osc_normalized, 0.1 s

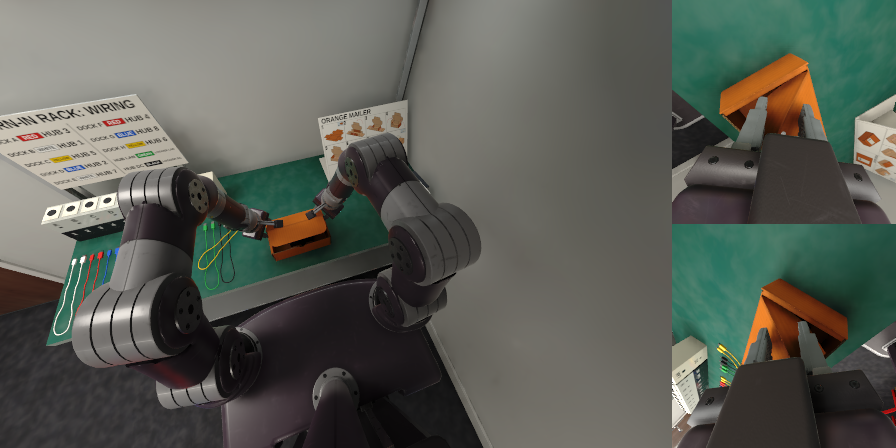R 468 -118 935, 32 19 -93, -76 -54 -38, 36. L 465 94 933, 32 -18 -93, 78 -52 36, 42. Base. Camera 4 -21 1655, 48 -16 -86, -32 -95 0

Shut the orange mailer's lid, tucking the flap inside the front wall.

[-0.013, -0.009, 0.092, -0.035, -0.109, 0.137, 0.06, 0.005, 0.002, -0.004, 0.011, -0.010, -0.044, 0.11, 0.000, 0.000, 0.000]
